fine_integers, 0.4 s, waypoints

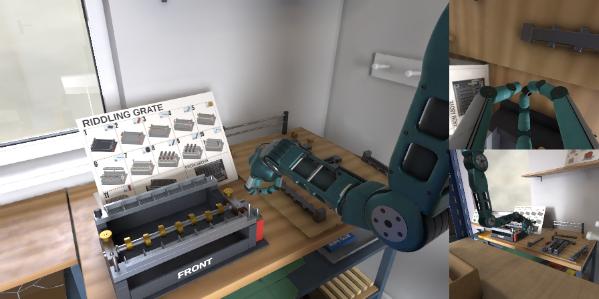R 492 102 57, 40 4 -92, -92 7 -39, 14, tips 0 -14 153, 14 8 153, -14 8 153. Base. Camera -205 324 562, 87 -15 -46, -18 -98 -1
49233,10152,5652,-19204,20349,-3568,1429,0,-1432,15256,1384,799,15319,-1388,802,15295,0,0,0

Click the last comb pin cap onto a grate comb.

49610,7951,5529,-17655,19652,-5996,0,0,-1385,15233,387,201,14717,-427,224,14841,0,-3,0
